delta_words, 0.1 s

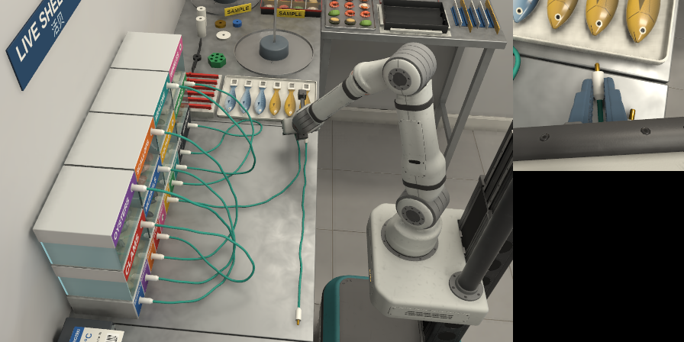R 133 1165 1276, -12 77 63, 98 0 18, 12. Base. Camera 1181, 1 73 68, 100 -1 0

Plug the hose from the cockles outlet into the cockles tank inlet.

R up 6 near 2 ccw 1 close 12
